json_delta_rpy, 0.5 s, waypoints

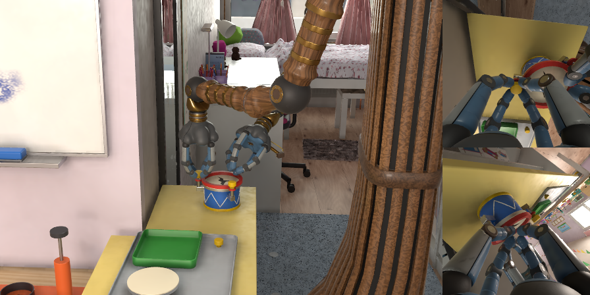R 384 -120 120, 42 72 -56, 29 48 83, 11, tips 0 -16 179, 16 0 178, 0 15 179, -16 0 178. L 503 -84 115, 0 -1 -100, -59 -81 1, 20, tips 0 20 178, 20 0 178, 0 -19 178, -19 0 178. Camera 209 1738 829, 11 -94 -32, -99 -12 0

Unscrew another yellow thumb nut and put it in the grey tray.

{"right": {"position": {"x": 0.0, "y": 0.3, "z": -1.4}, "grip": 0.08, "thumb": {"thumb_x": 0.0, "thumb_y": -4.9, "thumb_z": 2.7}, "index": {"index_x": 0.3, "index_y": 0.0, "index_z": 0.2}, "middle": {"middle_x": 0.0, "middle_y": 0.3, "middle_z": -0.4}, "ring": {"ring_x": -0.3, "ring_y": 0.0, "ring_z": 0.2}}, "left": {"position": {"x": 0.4, "y": -0.7, "z": 0.7}, "rotation": {"roll": 0.2, "pitch": -0.1, "yaw": 50.6}, "grip": 0.03, "thumb": {"thumb_x": 0.0, "thumb_y": -15.7, "thumb_z": -9.3}, "index": {"index_x": -24.0, "index_y": 0.1, "index_z": -14.6}, "middle": {"middle_x": 0.0, "middle_y": 24.0, "middle_z": -14.6}, "ring": {"ring_x": 24.0, "ring_y": 1.1, "ring_z": -14.0}}}
